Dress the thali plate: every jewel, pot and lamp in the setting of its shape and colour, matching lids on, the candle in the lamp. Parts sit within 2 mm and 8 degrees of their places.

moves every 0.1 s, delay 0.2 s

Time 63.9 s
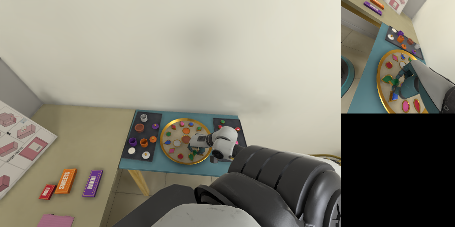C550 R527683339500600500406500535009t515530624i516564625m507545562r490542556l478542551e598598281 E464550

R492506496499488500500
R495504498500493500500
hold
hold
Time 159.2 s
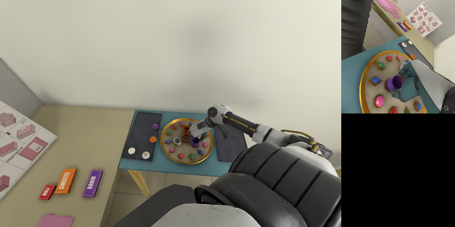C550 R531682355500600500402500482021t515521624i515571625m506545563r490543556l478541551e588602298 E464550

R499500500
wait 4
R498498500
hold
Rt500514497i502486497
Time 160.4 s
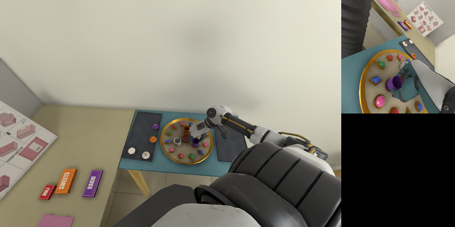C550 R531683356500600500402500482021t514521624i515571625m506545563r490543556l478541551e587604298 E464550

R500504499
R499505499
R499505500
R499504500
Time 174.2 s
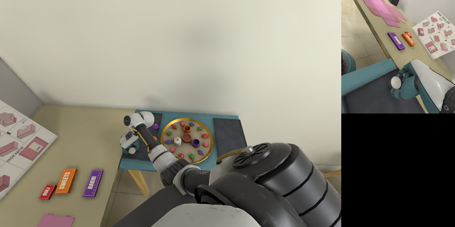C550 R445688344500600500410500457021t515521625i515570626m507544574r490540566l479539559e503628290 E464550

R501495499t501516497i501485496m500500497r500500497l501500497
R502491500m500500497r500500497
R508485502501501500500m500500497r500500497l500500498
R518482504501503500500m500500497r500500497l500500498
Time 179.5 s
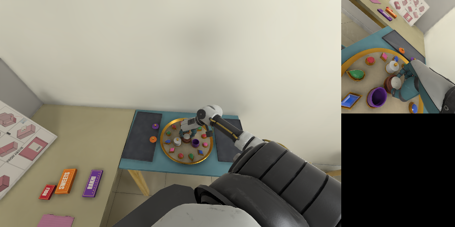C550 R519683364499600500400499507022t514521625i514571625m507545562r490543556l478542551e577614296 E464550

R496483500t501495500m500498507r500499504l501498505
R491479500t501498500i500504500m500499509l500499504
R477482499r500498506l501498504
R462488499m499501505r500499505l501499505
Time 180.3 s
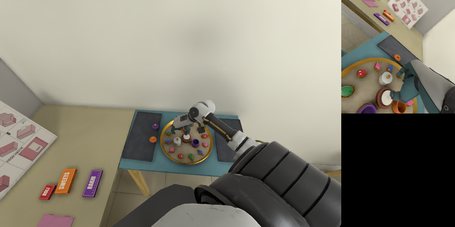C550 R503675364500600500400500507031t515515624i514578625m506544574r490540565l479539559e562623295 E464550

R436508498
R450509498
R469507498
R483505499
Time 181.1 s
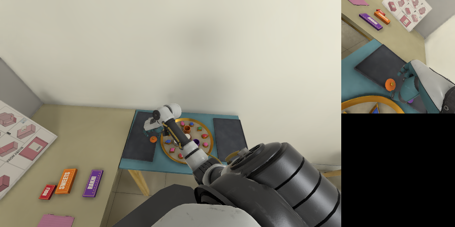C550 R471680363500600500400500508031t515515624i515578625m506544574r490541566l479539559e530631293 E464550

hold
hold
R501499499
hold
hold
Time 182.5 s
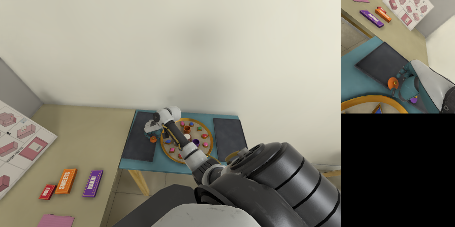C550 R472686363500600500400500508019t515523624i515571625m506543575r490540566l479539559e529632292 E464550

R500499499t500508498i501491498m500500497r500501498l500501498
Rt500501500i500498500m500500499r500501500l501500500
Rt500505499i500495499m500500499r500500499l501500499
Rt499500501i499500501m500500502r500500501l500500501
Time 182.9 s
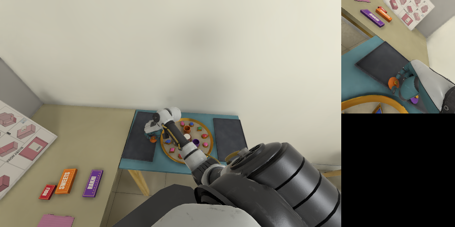C550 R472686363500600500400500507009t515529623i516564624m506543572r490541565l479539559e529632293 E464550

R499500500t500502501i500498501
Rt500501501i500499501
Rt500503500i500496500
Rt500504500i500495500
Rt500504500i500495500
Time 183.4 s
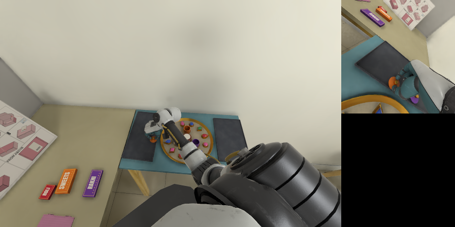C550 R471687363500600500400500507007t515530624i516563625m506543574r490541566l478539560e529631293 E464550

Rt500504500i501495500
R500499499t500499500i501494500
Ri501494500
Rt500504499i500496498
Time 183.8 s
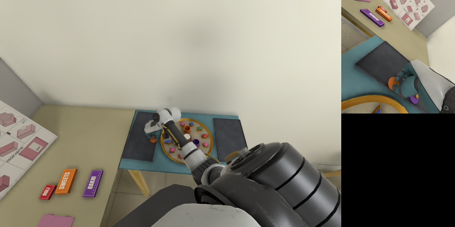C550 R471687363500600500400500507002t515534625i516558626m506543574r490541566l478539560e529631293 E464550

Rt501511497i501493496m500500498r500500498l501500498
Rt501515496i502488495m500500497r500500497
Ri502488495m500500497l501500497
Rm500500497r500500497
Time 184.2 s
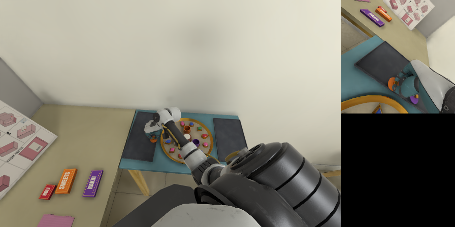C550 R472687363500600500400500507001t515534624i516556625m506543573r490541565l479539559e529631293 E464550

R500497499m500500497r500500497l501500498
R501493499m500500497r500500497l500500498
R507488501
R516484505m500500497r500500497l500500498
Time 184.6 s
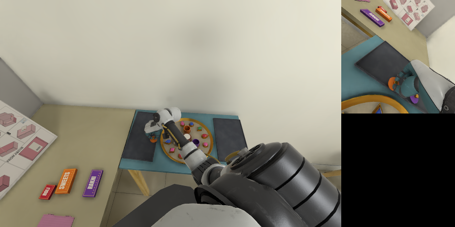C550 R472686363500600500400500507000t515535624i516556625m506544570r490540562l479539556e530631293 E464550

R530483509
R544485513t502512496m500500497r500501497l500501498
R556488517
R564489520i502488496m500500497l500501498
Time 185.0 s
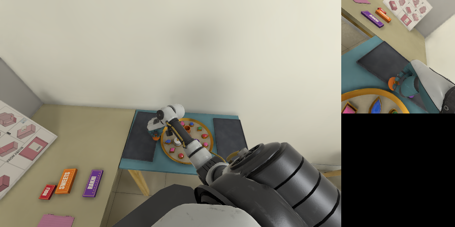C550 R479681365500600500400500507000t515535624i516556625m506544567r490540559l479540554e540630296 E464550

R566491520r499501499
R565492520
R557494517500501500500m500501499r499501499l500501499
R546496514
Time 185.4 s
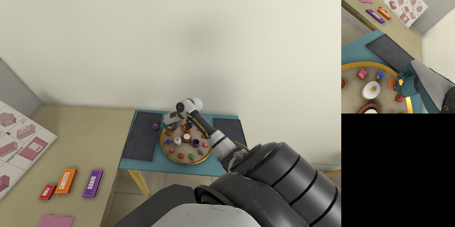C550 R503678373500600500400500507000t515535624i516556625m507544564r490541557l478541552e561620303 E464550

R532499509
R518500506
hold
R501499500
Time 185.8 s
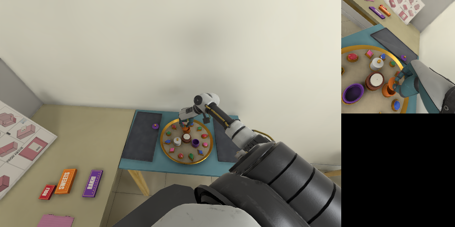C550 R519677378500600500400500508001t515535624i516556625m507545563r490542556l478542551e570613306 E464550

hold
hold
R500500499
R499502499
R499504499
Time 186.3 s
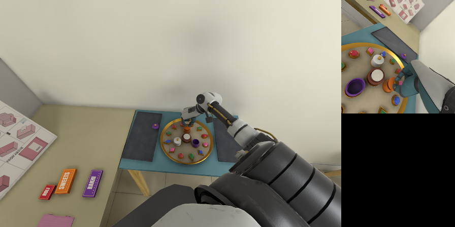C550 R520677379500600500400500508001t515535624i516556625m507545563r490542556l478542551e570613306 E464550

R499505499
R499505499500499499500
R499504500
R499503500
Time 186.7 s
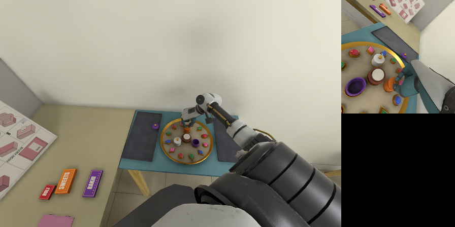C550 R520680379500600500400500508001t515535624i516556625m507545563r490542556l478542551e569614306 E464550

hold
hold
Rt501509497i501492497r500501500
R500500499t500503499i500498499r500501500
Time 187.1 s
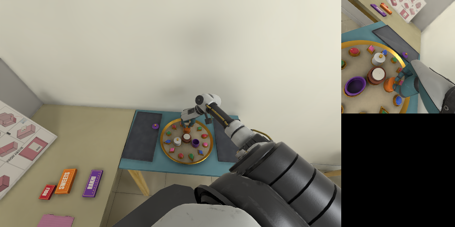C550 R520681379501600500400501507001t515534624i516556625m507545563r490542556l478542551e568614306 E464550

Rt500499500i500501500r500499500
R500499499t500497500i499504500r500499500
R500495499500500500500t500495500i499507500m500500501
R499490499500500501500t500492500i499511500m500501504r500499502l500499501
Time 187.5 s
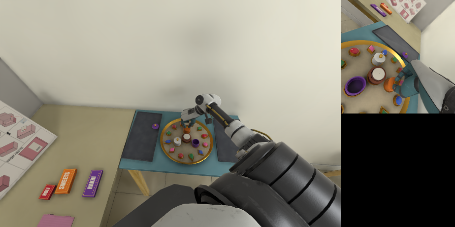C550 R520681379501600500400501507003t515533624i516557625m507545563r490542556l478542551e568614306 E464550

R496484499t500495500i499508500m500500505r500499506l501498505
R491483500i500504500m500499508l500498504
R477488502l501498504
R462496505t500501500m500500502r500500502l501498503
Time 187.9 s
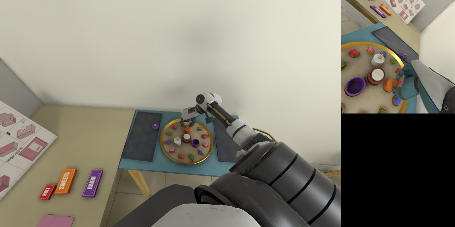C550 R520677379500600500400500507015t515526624i515567625m507545567r490541560l478540554e570613306 E464550

R444504507m499500502r500500502l501499503
R433507510r500500502
R426508511501501500500m500499503r500500502
R427507510m500500502r500500502l500501501
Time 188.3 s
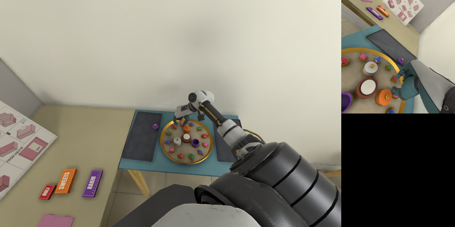C550 R505677381499600500400499507014t515527624i515567625m506544572r490540563l479538558e552620308 E464550

R438506508
R451505506l500501501
R470503504r500500501
R484501501500500500500
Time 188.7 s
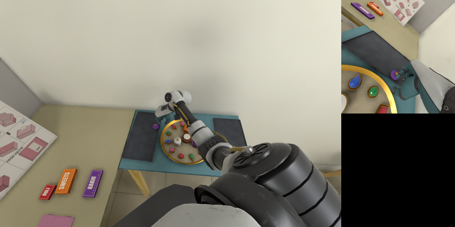C550 R480680385500600500400500508013t515527624i515567625m506544574r490540565l479539559e528621312 E464550

R495499500
hold
hold
hold
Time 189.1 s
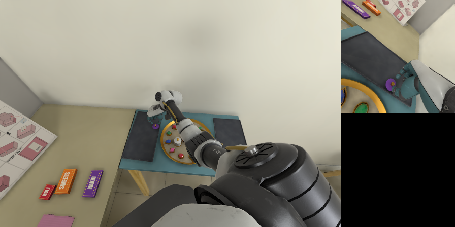C550 R473681386500600500400500508013t515527624i515567625m506544574r490540566l478539559e523620313 E464550

R499501498
R500504498
R500508498
R500509499501500499500
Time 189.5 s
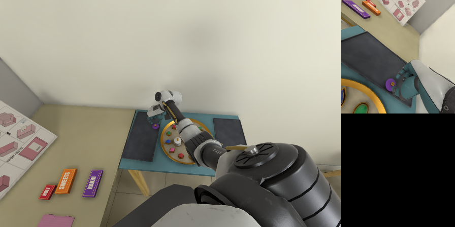C550 R473682386500600500400500508013t515527624i515567625m506544574r490540566l478539559e523620313 E464550

R499508499
R500506499
R500503499
hold
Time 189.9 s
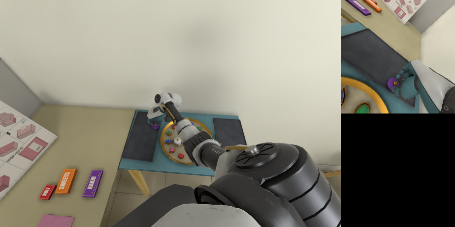C550 R473686386501600500400501508013t515527624i515567625m506544574r490540566l478539559e522620313 E464550

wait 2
R500499499t500505500i500496500
hold
Ri500495500
Rt500504500i500495500
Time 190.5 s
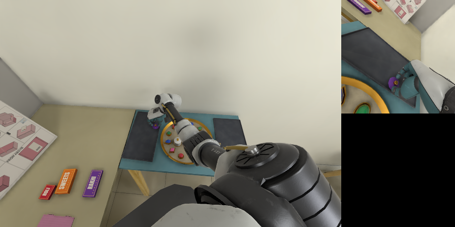C550 R473687386500600500400500508010t515529624i515566625m506544574r490540566l478539559e522620313 E464550

Rt500504500i500495500
Rt500504500i500495500
Rt500504500i500495500
Rt500499500i501494500
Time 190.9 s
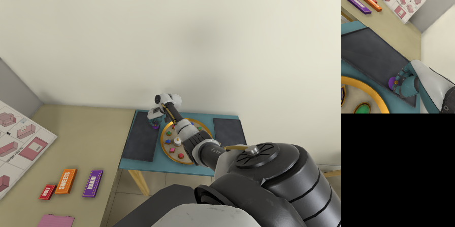C550 R473687386500600500400500508002t515534624i516560626m506544574r490540566l478539559e522620313 E464550

Rt501504498i501495498r500500499
Rt501509497i501491496m500500497r500500497l501500498
Rt502515495i502489495
Rt501514496m500500497r500500497l501500497
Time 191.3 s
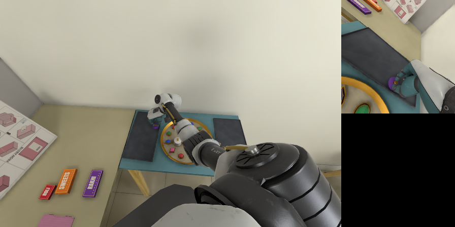C550 R473687386500600500400500508001t515534624i516557626m506544574r490540566l478539559e522620313 E464550

R502494498m500500497r500500497
R504488497500500501500m500500497l501500498
R512480493m500500497r500500497l500500498
R521475488
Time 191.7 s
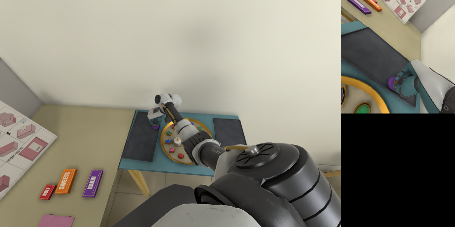C550 R474686386501600500400500508000t515536624i516557625m506544570r490540562l479539556e523620313 E464550

R534475480t502512496m500500497r500501497l500500498
R544477475
R554485470m500500497r500501497l500501498
R559493468
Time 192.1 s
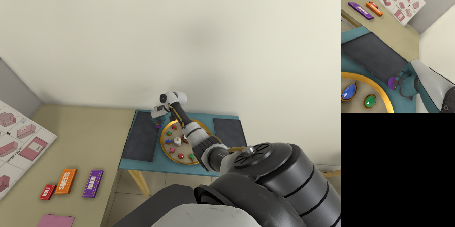C550 R483678381500600501400500508000t515536624i516557625m506544567r490541559l479539554e539624307 E464550

R563498466m500500497r500501498l500501498
R564499466
R563500466
R560501467m500501499r499501499l500501499
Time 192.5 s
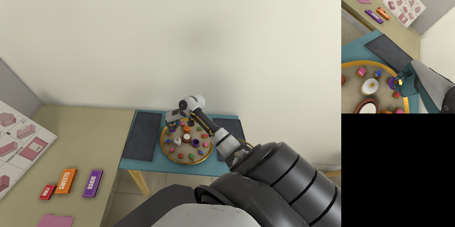C550 R505675369500600501400500508000t515536624i516557625m506544564r490542557l478541552e570618299 E464550

R550502472499500500500
R538503479
R523503487
R512502493
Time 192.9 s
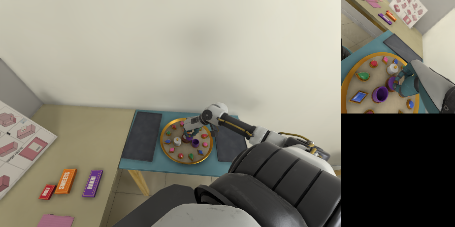C550 R526676358499600501400499508000t515536624i516557625m506545563r490543556l478542551e593596298 E464550

hold
R501500500
hold
hold
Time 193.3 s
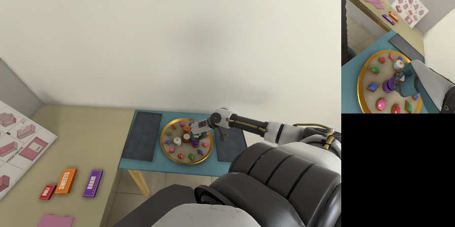C550 R531677356499600500400499508000t515536624i516557625m506545563r490543556l478542551e596591298 E464550

hold
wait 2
R498499500
hold
hold
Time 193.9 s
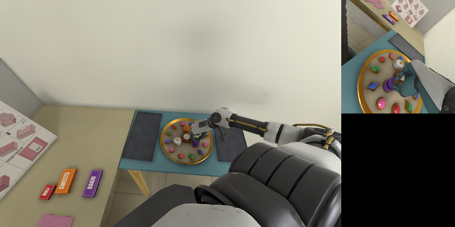C550 R531677356499600500400499508000t515536624i516557625m506545563r490543556l478542551e595591298 E464550

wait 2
R499500500
R499502500500500499500
R499504500
R499504499
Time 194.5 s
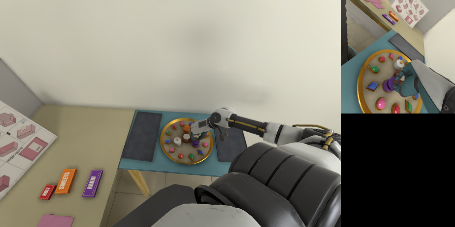C550 R531678356500600500400500508000t515536624i516557625m506545563r490543556l478542551e595593298 E464550

R499504499
R499504500
R499504500
R499502500
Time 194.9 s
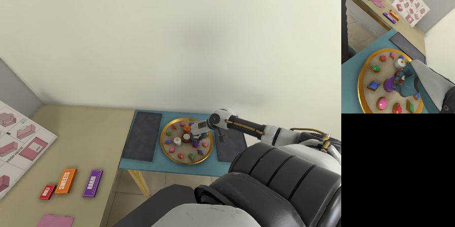C550 R531680356500600500400500508000t515536624i516557625m506545563r490543556l478542551e594596297 E464550

R499501499
hold
hold
Rt501509497i501491497
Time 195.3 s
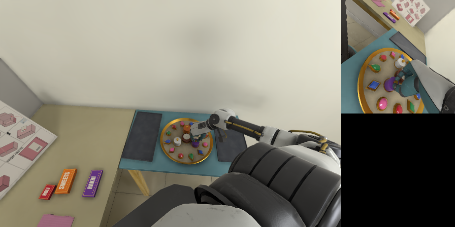C550 R531681356500600500400500508000t515536624i516557625m506545563r490543556l478542551e593597296 E464550

R499499500t500503499i500497499
Rt500499500i500501500
Rt500497500i500503500
R498496501t500495500i500505500
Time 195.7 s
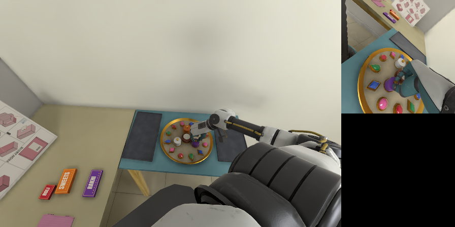C550 R531681356500600500400500508002t515535624i516558625m506545563r490543556l478542551e593597296 E464550

R497492503t500483500i499518500m500498503r500500503l500499504
R495485509t500479500i499523500m500499504r500499503l500499503
R491479516i499517500m500499507r500498507l501498506
R487474526m500500506r500499503l501500503
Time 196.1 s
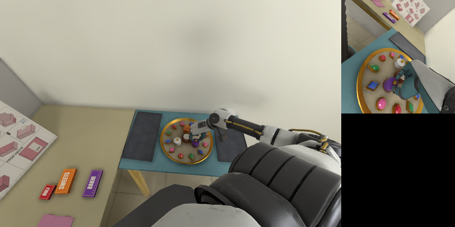C550 R530678357500600500400500508023t515520624i515574626m506544565r490542558l478541553e593596297 E464550

R483473533m500500506r500500502l500501503
R481473537m500500505r500500502l500500502
R481474536l500500502
R484477531
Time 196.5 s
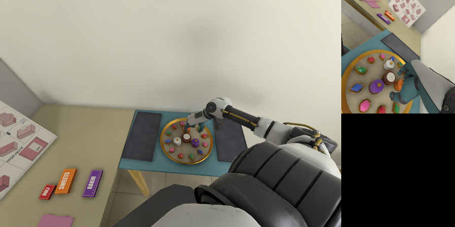C550 R525669369500600500400500508036t515512624i515581625m506544573r490541562l478541557e588599303 E464550

R488482524r500500502l501500501
R493489514r500500502
R496493506
Rr500500501l500499501
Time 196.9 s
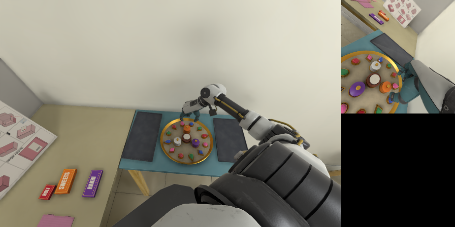C550 R520662378500600500400500508036t515511624i515581625m506544574r490541565l478540559e579604308 E464550

hold
hold
hold
Rl501500500
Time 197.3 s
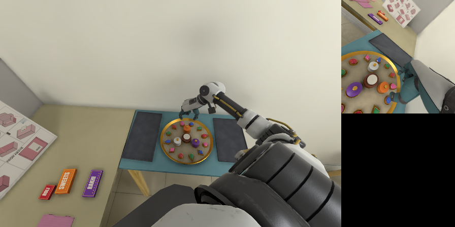C550 R520662379500600500400500508036t515511624i515581625m506544574r490541565l478539560e579604309 E464550

hold
hold
hold
hold
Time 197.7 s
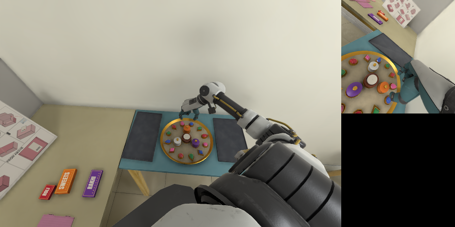C550 R520662379500600500400500508036t515511624i515581625m506544574r490541566l479539560e579604309 E464550

hold
hold
hold
hold
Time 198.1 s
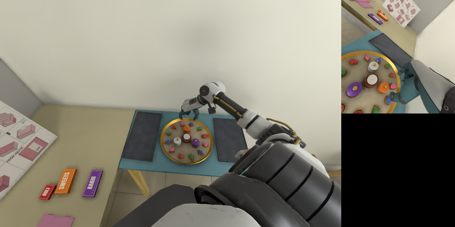C550 R520662379500600500400500508036t515511624i515581625m506544574r490541566l479539560e579604309 E464550

done
